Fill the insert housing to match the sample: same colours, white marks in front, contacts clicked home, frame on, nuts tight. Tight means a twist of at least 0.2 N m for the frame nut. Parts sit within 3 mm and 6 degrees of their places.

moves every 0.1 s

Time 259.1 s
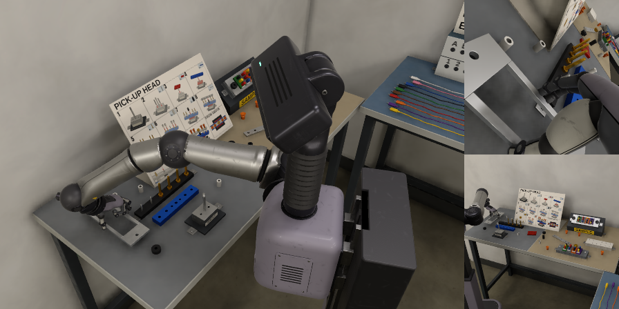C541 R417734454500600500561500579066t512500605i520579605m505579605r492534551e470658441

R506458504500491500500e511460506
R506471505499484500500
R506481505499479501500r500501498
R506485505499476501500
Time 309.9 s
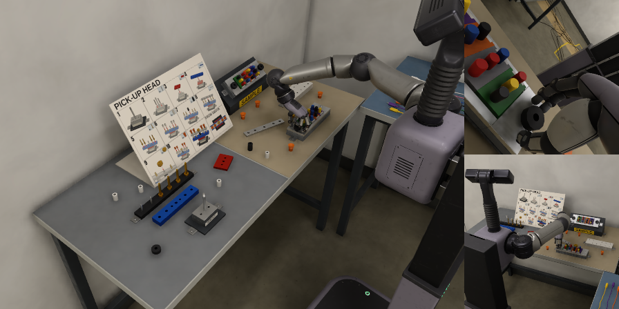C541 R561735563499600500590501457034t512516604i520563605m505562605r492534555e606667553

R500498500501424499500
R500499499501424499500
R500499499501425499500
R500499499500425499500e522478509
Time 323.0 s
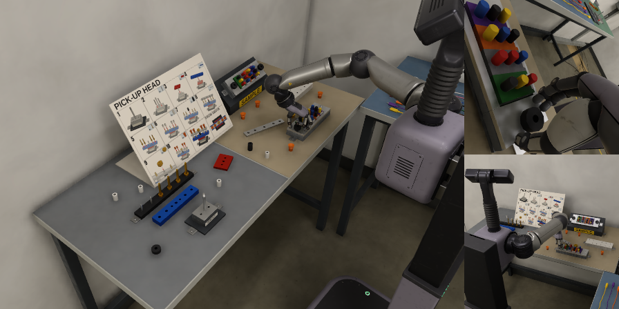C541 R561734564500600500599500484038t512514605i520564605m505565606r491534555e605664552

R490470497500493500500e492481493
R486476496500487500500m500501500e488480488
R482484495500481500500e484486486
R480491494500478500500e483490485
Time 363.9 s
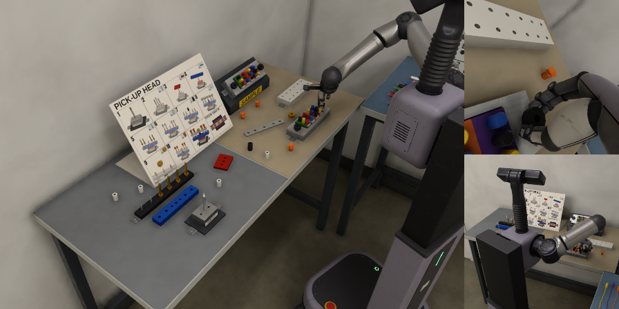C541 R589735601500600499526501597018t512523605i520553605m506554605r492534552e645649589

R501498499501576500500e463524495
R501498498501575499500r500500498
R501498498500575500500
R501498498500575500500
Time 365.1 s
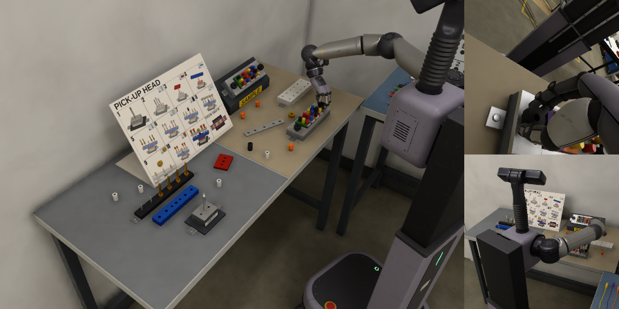C541 R589735600500600501546501411018t514523605i520554605m506555605r492536547e640667590

R499498498499567500500t500499500i500501500m500502500
R499498498499550500500t500498500i500503500m500503500
R499499498499531500500t500497500i500504500m500504500
R499499499t500494500i500507500m500506500r500500502
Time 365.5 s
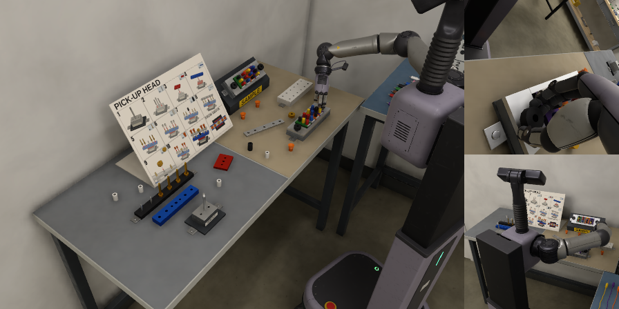C541 R589735600500600500476500403025t513520605i520557605m505558606r492535548e654667593

Rt500495499r500499504
R499499499500502500500t500497500i500503500m500505500r500499505
Rt499500500m500504500r500499505
Rm499504500r500500504
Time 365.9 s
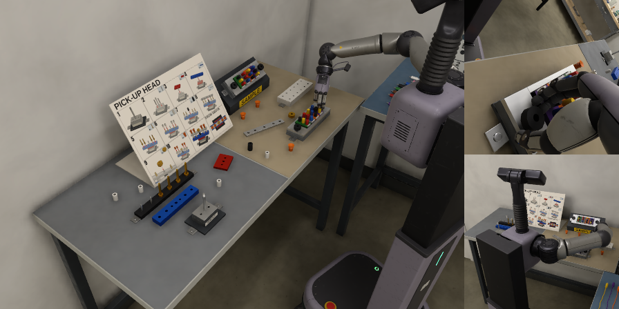C541 R589735600500600500470500404033t513515605i520562605m506560605r492533553e655667593

R499499498500496500500i500501500m499505500
R499499498501476500500
R499499498501454500500m499505500
R499500498501436500500
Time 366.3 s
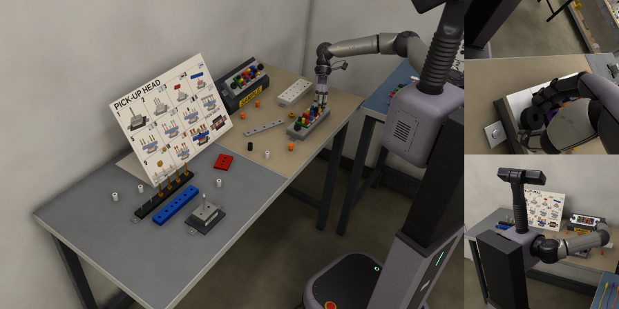C541 R589734600499600500489500401033t512516605i520563605m505562605r492534555e651667593

R500500498500427499500
R501499497500424499500
R501498499500423499500m500500501
R501498500500423499500m501498501
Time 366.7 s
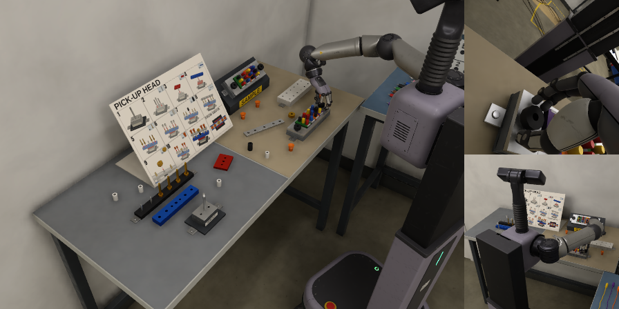C541 R589735600499600500564501423035t512516605i520563605m505566605r492534555e636668589

R500498500500423498500m501497500
R500499500501424498500
R500498499501424499500
R500498499500425499500
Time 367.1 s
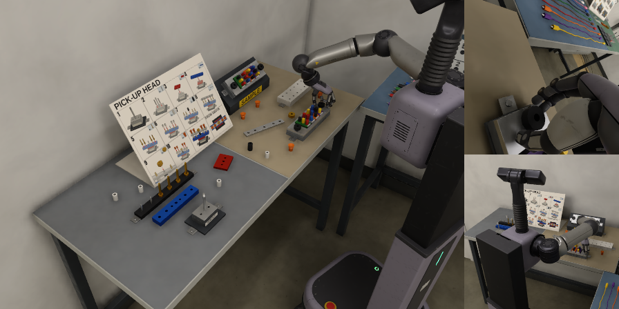C541 R589735600499600500599501486034t512516605i520563605m506563605r492534555e632662587

R500499499500425499500
R500499499500425499500
R500499499500425500500
R500499499500424500500
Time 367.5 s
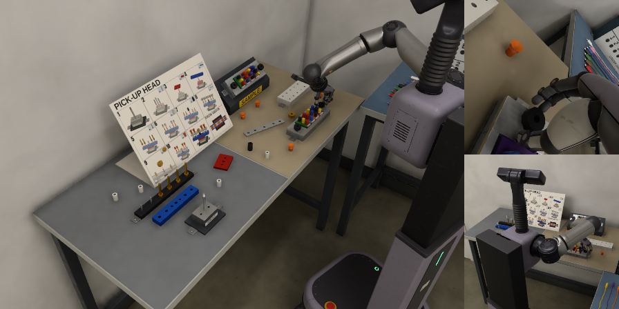C541 R589735601500600500577500564034t512516605i520563605m506563605r492534555e638655588

R500499498500424500500e545482507
R499499498500424500500
R499499497500425500500
R499499497500425500500
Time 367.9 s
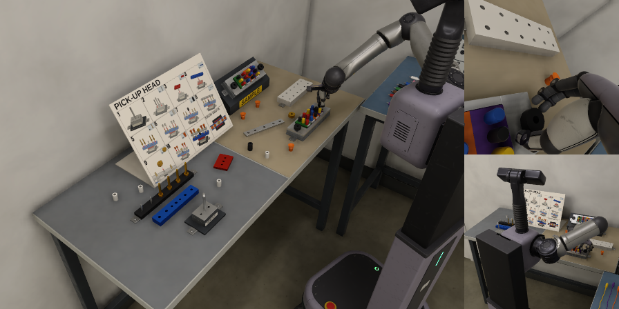C541 R589735601500600499504501600034t512516605i520563605m506563605r492534555e653649590

R500499497501425500500
R500499498500425500500e547494496
R500499498500427500500
R499498499500442501500
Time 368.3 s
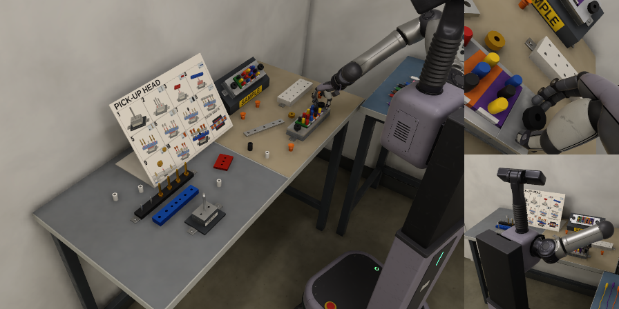C541 R589735600502600499422502563034t512516605i520563605m506563605r492534555e667646589

R498497501501460502500
R498497501501478502500
hold
hold
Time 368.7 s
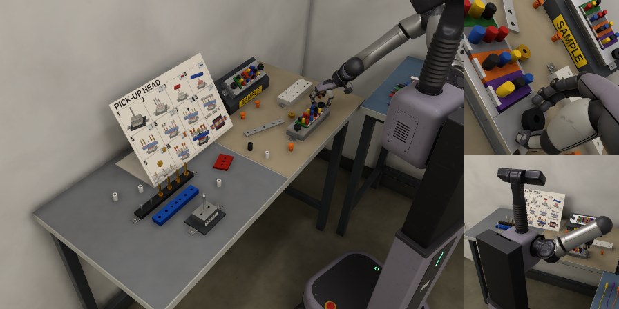C541 R588734600500600500405500532034t512516605i520563605m506563605r492534555e666641587

hold
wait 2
R499500500
R500500500t500505500i500495500m500496500
Rt500506500m500495500
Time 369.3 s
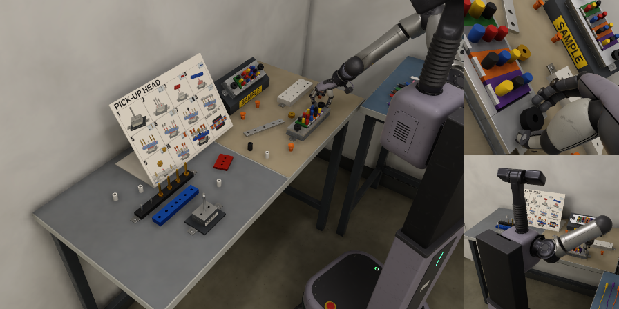C541 R589735601500600500405500531032t512517605i520562605m506562605r492534555e665640587

Rt500506500i500494500m500495500
Rt500506500i500494500m500495500
Rt500500499i500494500m500495500
Ri500494500m500495500
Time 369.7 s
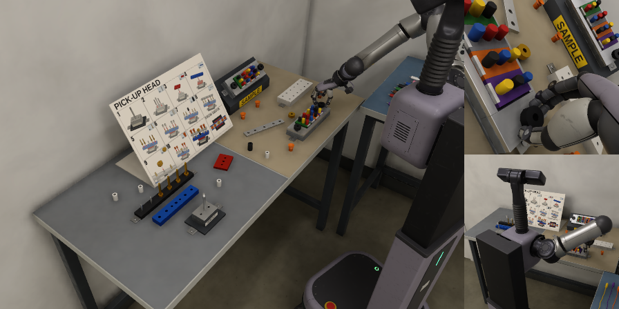C541 R589735601500600500405500531022t512521605i520555606m506556605r492534555e665640587

Ri500499499m500495500
Rt501508499i499496499m500498499
Rt502519495i498493497m499495497r500500498
Rt503525492i498489496m499492495
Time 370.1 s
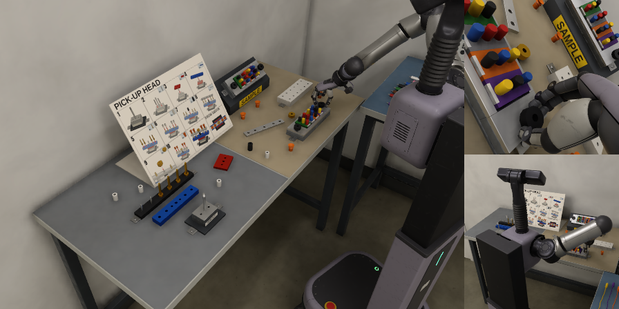C541 R589735601500600500405500531020t512521604i520554606m506553605r492534555e665640587

R499499499500503500500t502520494i499490497m499493497r500500497
R499500498500519500500t502518495
R499499499500539500500m500494498r500500498
R500499500500555500500t503521493i498489496m500493497r500500498
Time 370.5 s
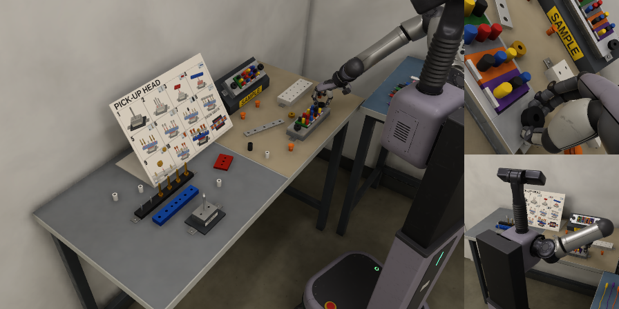C541 R589735600501600500411501546018t510523604i521553605m505553605r492534552e669645589

R500499501501564500500t505523492i498488496m500491496r500500498
R499499500501567501500t506525491i497487496m500490496r500500498
R499499500502568501500r500500498
R500499500501568501500r500501498
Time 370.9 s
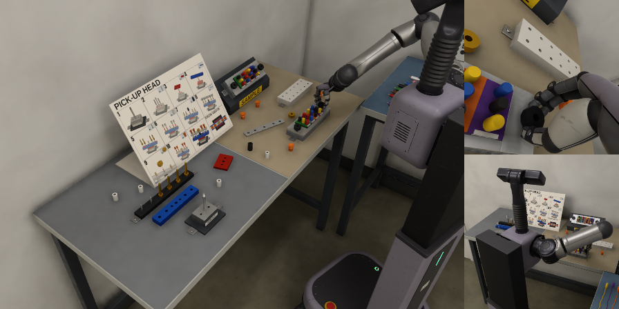C541 R589735601500600499454501589017t510523604i520553605m505553604r492534550e661649591

R500499500501568500500t507526490e449510498
R500499500501568499500
R500499500501568499500
R499499500501568499500r500501499
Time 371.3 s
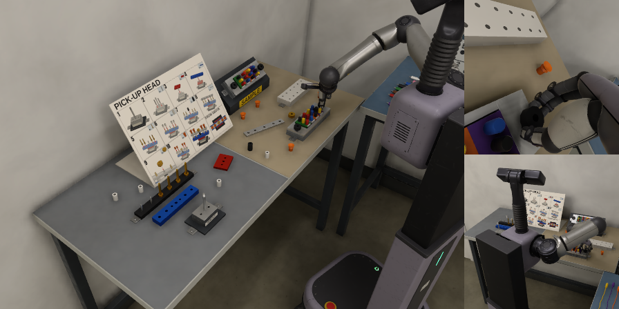C541 R589735601499600499535501594017t511522604i520553605m505552604r492535548e645653590

R499499500501568499500
R499499500500567500500
R500499500500567500500
R500499500500561500500
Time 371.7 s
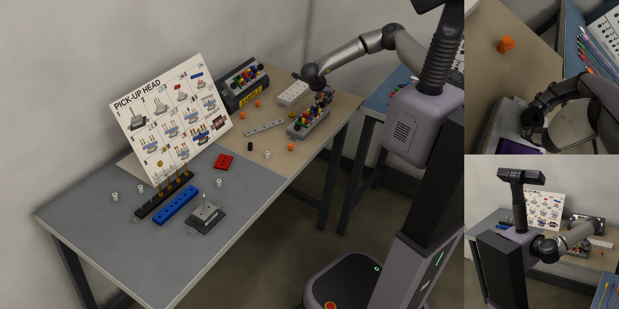C541 R589735600500600500589501546017t510523604i520553606m505553605r492536547e635659588

R500499500500554499500e484512495
R500499500500548499500
R500499500500545500500
R500499500501543500500
